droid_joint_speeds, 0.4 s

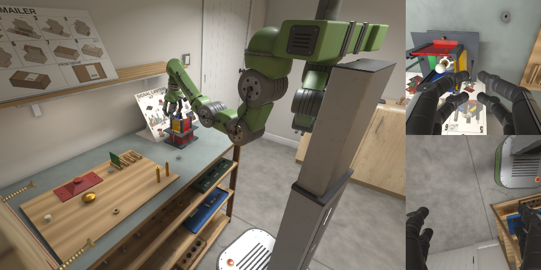R joints 73 -55 87 81 118 150 -45, 164 -464 89, 0 0 -100, 0 100 0, 126, tips 18 -74 147, 18 74 147, -18 74 147, -18 -74 147. L joints -1 14 63 46 117 151 43, 608 190 195, 16 0 -99, -26 96 -4, 11, tips 18 14 147, 18 -14 146, -18 -14 147, -18 14 147. Torso joints 746. Base. Camera -272 745 635, 66 -58 -48, -65 -76 3

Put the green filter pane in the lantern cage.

[0.00, 0.01, 0.00, 0.00, 0.00, 0.00, 0.00, 0.00, 0.000, 0.000, 0.000, 0.000, 0.000, 0.000, 0.000, 0.000, 0.000, 0.000, 0.000, 0.000, 0.41, -0.01, -0.08, 0.02, 0.14, -0.12, -0.30, 0.91, 0.000, 0.000, 0.000, 0.000, 0.000, 0.000, 0.000, 0.000, 0.000, 0.000, 0.000, 0.000, 0.000, 0.000, 0.000, 0.000]
